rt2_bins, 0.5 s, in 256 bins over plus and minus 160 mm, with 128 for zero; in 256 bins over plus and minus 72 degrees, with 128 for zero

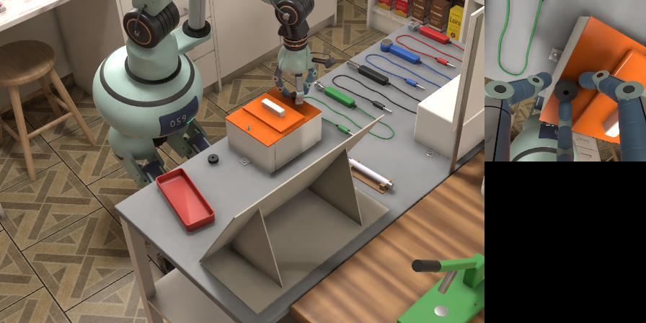R 403 118 114, 1 0 -100, -10 -99 0, 37, tips 0 -27 147, 23 14 146, -23 13 147. Base. Camera 1427 -918 1218, -57 47 -67, 68 73 -7

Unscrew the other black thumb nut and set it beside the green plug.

0 128 128 128 129 128 41 215 128 135 128 123 125 129 134 125 128 128 128 128
